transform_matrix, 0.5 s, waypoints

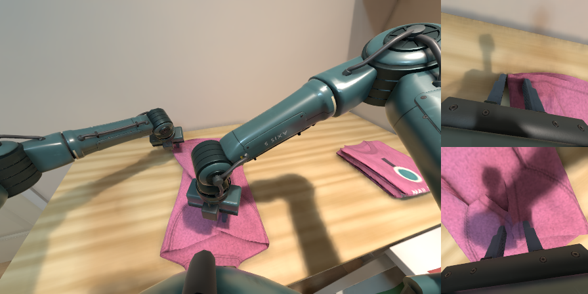R 327 -17 806, 8 -3 -100, -30 -95 0, 33. L 648 143 797, 54 5 -84, 12 -99 2, 33. Base. Camera 114 -8 1204, 78 -7 -63, -9 -100 0
right matrix: 0.949 -0.305 0.081 0.327 -0.303 -0.952 -0.030 -0.017 0.086 0.004 -0.996 0.806; gripper: 0.033
left matrix: 0.833 0.123 0.539 0.648 0.113 -0.992 0.051 0.143 0.542 0.018 -0.840 0.797; gripper: 0.033
base: 0.000 0.000 0.000

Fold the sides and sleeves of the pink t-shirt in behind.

right matrix: 0.949 -0.305 0.080 0.327 -0.303 -0.952 -0.030 -0.017 0.085 0.004 -0.996 0.806
left matrix: 0.834 0.126 0.537 0.648 0.111 -0.992 0.060 0.137 0.540 0.009 -0.842 0.793; gripper: 0.015
